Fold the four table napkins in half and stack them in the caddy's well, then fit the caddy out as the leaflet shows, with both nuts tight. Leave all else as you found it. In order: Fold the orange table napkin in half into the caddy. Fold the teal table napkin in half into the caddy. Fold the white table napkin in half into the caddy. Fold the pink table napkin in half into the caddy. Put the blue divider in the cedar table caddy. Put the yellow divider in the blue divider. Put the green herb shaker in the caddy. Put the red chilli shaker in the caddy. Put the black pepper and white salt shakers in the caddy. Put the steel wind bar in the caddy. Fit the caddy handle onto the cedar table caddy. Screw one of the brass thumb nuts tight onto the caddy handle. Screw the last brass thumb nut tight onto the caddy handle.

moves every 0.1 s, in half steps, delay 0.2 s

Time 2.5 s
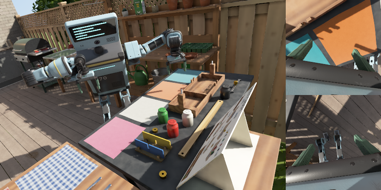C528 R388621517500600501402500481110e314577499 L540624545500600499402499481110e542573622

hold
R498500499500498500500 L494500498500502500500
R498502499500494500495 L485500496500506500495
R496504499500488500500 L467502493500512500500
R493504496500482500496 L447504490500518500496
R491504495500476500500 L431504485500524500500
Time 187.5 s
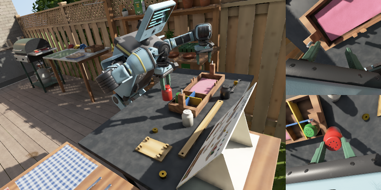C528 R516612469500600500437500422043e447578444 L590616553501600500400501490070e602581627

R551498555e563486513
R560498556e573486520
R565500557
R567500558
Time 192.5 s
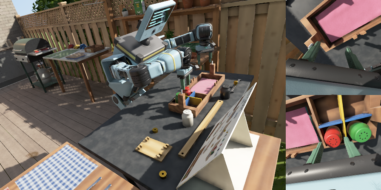C528 R546630497500600500437500422058e482582454 L592616550500600499401500488070e602581625

R511470466 L524502442488486497500
R513474454 L524502434486484496500
R514482442 L520502425485482496500
R515488429500500500503 L520504418485480496500e494496453
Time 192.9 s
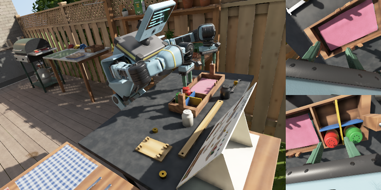C528 R549623490500600500437500422058e481580454 L596616539502600491402500478070e602581618

R516494419 L517506414485480494500
R513500412 L514508411485480494500
R508504411e486502492 L512510412485482494500
R499504413e480500490 L512510418485482494500
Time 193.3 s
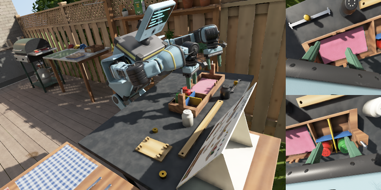C528 R552622473500600500437500422061e479580453 L600617520507598481407500464070e600581606

R481508418e469506483 L512512426488484492500
R465514422e456508480 L512516435489488493497
R452518425 L510516441489490493500
R445522427 L510522447491490495500
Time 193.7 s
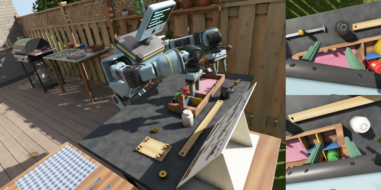C528 R548623455500600500437500422061e472581450 L602620504514595474412500453069e597582595

R447518434 L509516451491492495500
R455516444 L507516458493492496500
R469512462 L506512471
R482506476 L505508483499498498500
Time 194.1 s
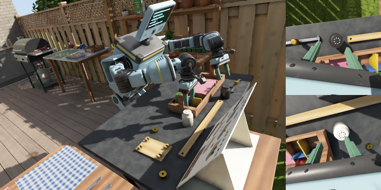C528 R537628441500600500438500422061e461584445 L604624493519593469415500448067e594585587

R492504490 L502504492499498498500
L501500498
R500500500 L500500500
hold
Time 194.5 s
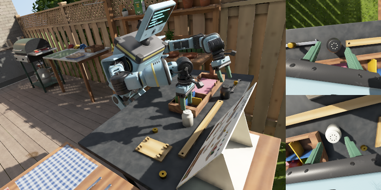C528 R535629438500600500437500422061e459585445 L605625491520593469416500446067e593586585

R500500500
R500506500 L498506499
R500512500 L496514499
R500520500 L494524498
R500526500 L495532496e501510504
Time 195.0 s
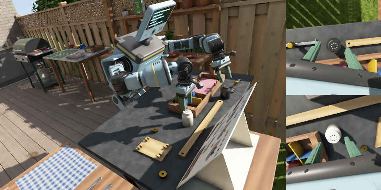C528 R535629438500600500437500422061e459585445 L604626491520593469416500446067e593586585

R500530500 L497536497499502502500
R500530500 L497534495
R498528499 L501530498500500500500
R500520500e498500499 L501522498
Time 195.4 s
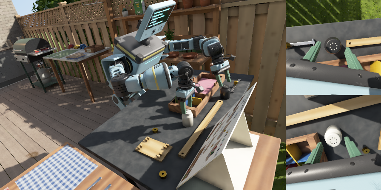C528 R535635438500600500437500422061e458587445 L603632490519593468415499447067e593588585

R500512500 L501514498
R500506500 L501510498
R500504500
hold
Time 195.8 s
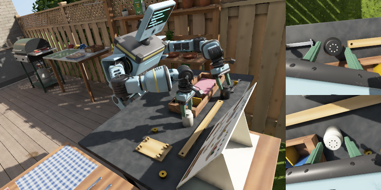C528 R535639438500600500437500422061e458589444 L603637490520593468415500447067e593591585

hold
R500500500500500500494 L500500500500500500494
hold
R500500500500500500494 L500500500500500500494
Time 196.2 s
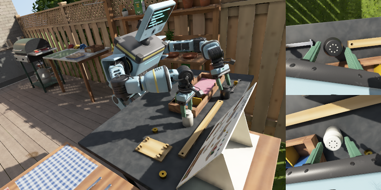C528 R535639438500600500437500422058e458589444 L603637490520593468415500447061e593591585

R500500500500500500494
R500500500500500500494 L500500500500500500494
R500500500500500500494
R500500500500500500494 L500500500500500500494
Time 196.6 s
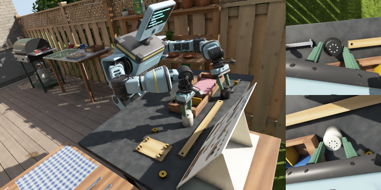C528 R535639438500600500437500422046e458589444 L603637490520593468415500447049e593591585

R500500500500500500494
L500500500500500500494
R500500500500500500494
L500500500500500500494
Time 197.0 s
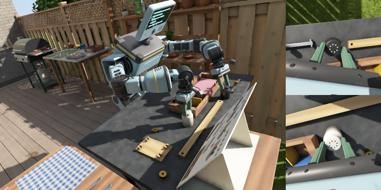C528 R535639438500600500437500422043e458589444 L603637490519593468415499447043e593591585

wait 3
L500498500
L500494500
L500486500
L500478500
L500468500501500498500
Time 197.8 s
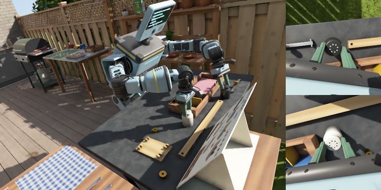C528 R535639438500600500437500422043e458589444 L603636490519593468415499447043e593591585

L498458499
L496448501
L494440500e496468501
L490438497498502499500e495466496
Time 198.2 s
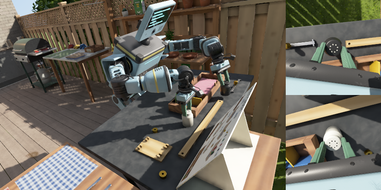C528 R535639438500600500437500422043e458589444 L603628490520593469415500447043e593587584

L483442495500506500500e493466496
L472458495500514500500
L465472491500522500500
L459490489500528500500
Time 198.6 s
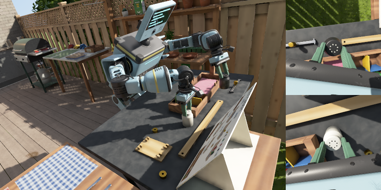C528 R535639438500600500437500422043e458589444 L599616489519593467413500451043e591580583

L456496488500530500500
L456498488500530500500
L454498487500532500500
L454498487499532502500
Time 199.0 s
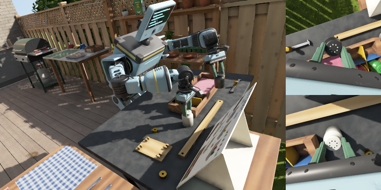C528 R535639438500600500437500422043e458589444 L590615487511593464404501471043e591581582

L454498487499532502500
L453498489500532500500
L453498489500532500500
L452498487500532500500e490496485
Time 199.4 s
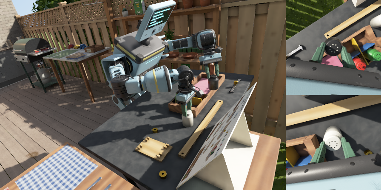C528 R535639438500600500437500422043e458589444 L580614484502593462400500495043e589582580

L453500483500530500500
L452500479498530499500
L449502474500530500500
L448500469500530500500
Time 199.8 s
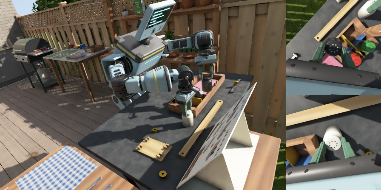C528 R535639438500600500437500422043e458588444 L571614482495593463401500515043e587582577

L447502467500530500500
L447502467500528500500
L449502467498528499500
L454502471498526499500
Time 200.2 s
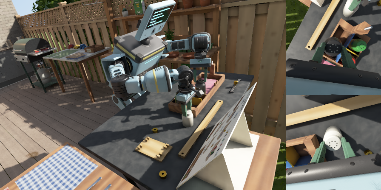C528 R535639438500600500437500422043e458588444 L559615474485593466408500539043e580583567

L459502474500522500500
L472500482500514500500
L482500489500510500500
R500500500
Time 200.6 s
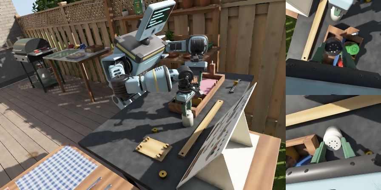C528 R535639438500600500437500422043e458588444 L550615469480593468415500553043e574584562

L498500499
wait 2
L498500499
L498502499
L496506499
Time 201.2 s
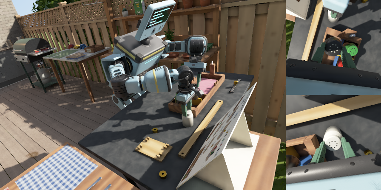C528 R535639438500600500437500422043e458588444 L549616468480593469417500555043e572584560

L496510499
L496516499
L496520499e505506505
L496524499
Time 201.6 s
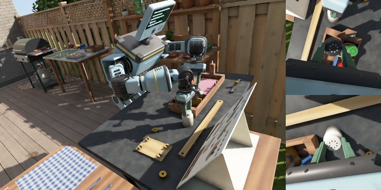C528 R535639438500600500437500422043e458588444 L548618468480593469417500555043e572585560

L498528499
L500532500
L499536502
L499534502
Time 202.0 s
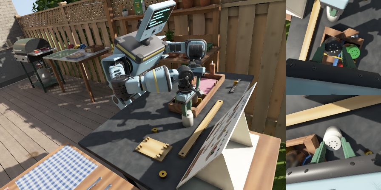C528 R535639438500600500437500422043e458589444 L548622468480593469417500555043e573587560

L500528500
L500520500
L500512500
hold
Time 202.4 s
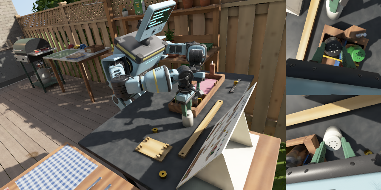C528 R535639438500600500437500422043e458589444 L548630468480593469417500555043e574592560

hold
hold
L500500500
L500502500
L500506500
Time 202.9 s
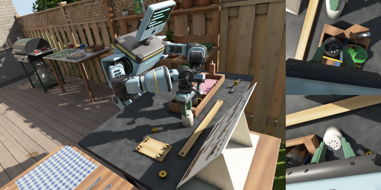C528 R535639438500600500437500422043e458589444 L548631468480593469417500555043e574593560

L500506500
L500506500
L500506500
L499506502
